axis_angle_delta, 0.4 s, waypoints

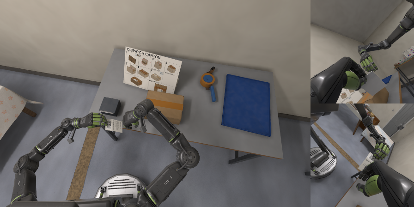R 452 -204 1049, -4 -11 -99, -2 99 -11, 14, tips 15 32 125, 21 61 125, 4 61 125, -12 62 121, -28 64 110. L 480 -39 1038, -1 -91 -42, 0 42 -91, 0, tips 16 -41 124, 21 -52 125, 4 -51 125, -12 -47 120, -28 -49 109. Base. Camera 145 -317 1977, 43 -2 -90, -6 -100 0

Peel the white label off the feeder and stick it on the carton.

right position: -0.2 0.3 0.1; rotation: -0.86 -0.51 -0.06 0.2; gripper: 1.4; thumb: 0.0 0.0 0.0; index: 0.0 0.0 0.0; middle: 0.0 -0.1 0.0; ring: 0.0 0.1 0.0; little: 0.0 0.1 0.0
left position: -0.2 0.3 0.1; rotation: -0.85 -0.50 0.14 0.2; thumb: 0.1 -1.0 -0.3; index: -0.1 0.6 -0.3; middle: 0.0 0.4 -0.2; ring: 0.0 0.0 0.0; little: 0.0 0.0 0.0
base: 2.3 -2.2 -1.4
